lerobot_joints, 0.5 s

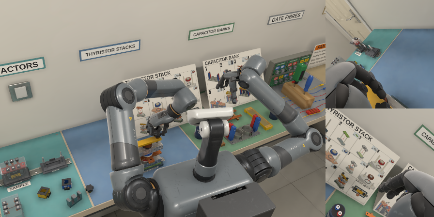R joints 11 84 29 129 86 -96 39, 460 -351 321, 0 0 -100, 100 0 0, 96, tips 17 -13 122, 29 106 123, 6 107 125, -18 107 121. L joints 130 28 -109 89 -67 96 -37, 454 -20 184, 1 -1 -100, -29 -96 1, 22, tips 17 -19 124, 26 -72 125, 6 -44 75, -13 -40 67. Torso joints 620. Base. Camera -465 414 1126, 70 -35 -62, -39 -92 7
{"right_j1.pos": 10.9, "right_j2.pos": 84.0, "right_j3.pos": 28.8, "right_j4.pos": 129.0, "right_j5.pos": 85.8, "right_j6.pos": -96.0, "right_j7.pos": 38.7, "right_grip.pos": 100, "right_thumb_x.pos": 16.8, "right_thumb_y.pos": -12.7, "right_thumb_z.pos": 121.9, "right_index_x.pos": 29.1, "right_index_y.pos": 105.9, "right_index_z.pos": 123.5, "right_middle_x.pos": 5.6, "right_middle_y.pos": 107.0, "right_middle_z.pos": 124.6, "right_ring_x.pos": -18.0, "right_ring_y.pos": 106.8, "right_ring_z.pos": 121.1, "left_j1.pos": 130.1, "left_j2.pos": 28.1, "left_j3.pos": -109.3, "left_j4.pos": 88.7, "left_j5.pos": -66.7, "left_j6.pos": 95.8, "left_j7.pos": -36.8, "left_grip.pos": 23, "left_thumb_x.pos": 17.4, "left_thumb_y.pos": -18.8, "left_thumb_z.pos": 123.7, "left_index_x.pos": 25.8, "left_index_y.pos": -71.9, "left_index_z.pos": 124.6, "left_middle_x.pos": 5.6, "left_middle_y.pos": -43.5, "left_middle_z.pos": 74.5, "left_ring_x.pos": -13.1, "left_ring_y.pos": -39.9, "left_ring_z.pos": 66.7, "t1.pos": 620.1, "forward.pos": 0.0, "left.pos": 0.0, "turn_left.pos": 0.0}

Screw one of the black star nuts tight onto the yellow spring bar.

{"right_j1.pos": 10.8, "right_j2.pos": 83.9, "right_j3.pos": 29.0, "right_j4.pos": 129.1, "right_j5.pos": 85.8, "right_j6.pos": -96.1, "right_j7.pos": 38.7, "right_grip.pos": 100, "right_thumb_x.pos": 16.8, "right_thumb_y.pos": -12.7, "right_thumb_z.pos": 121.9, "right_index_x.pos": 29.1, "right_index_y.pos": 105.9, "right_index_z.pos": 123.5, "right_middle_x.pos": 5.6, "right_middle_y.pos": 107.0, "right_middle_z.pos": 124.6, "right_ring_x.pos": -18.0, "right_ring_y.pos": 106.8, "right_ring_z.pos": 121.1, "left_j1.pos": 130.4, "left_j2.pos": 28.1, "left_j3.pos": -109.0, "left_j4.pos": 89.6, "left_j5.pos": -66.4, "left_j6.pos": 96.0, "left_j7.pos": -36.0, "left_grip.pos": 23, "left_thumb_x.pos": 16.6, "left_thumb_y.pos": -20.1, "left_thumb_z.pos": 123.5, "left_index_x.pos": 26.0, "left_index_y.pos": -72.5, "left_index_z.pos": 125.0, "left_middle_x.pos": 5.6, "left_middle_y.pos": -44.2, "left_middle_z.pos": 74.0, "left_ring_x.pos": -13.2, "left_ring_y.pos": -39.8, "left_ring_z.pos": 66.7, "t1.pos": 620.1, "forward.pos": 0.0, "left.pos": 0.0, "turn_left.pos": 0.0}
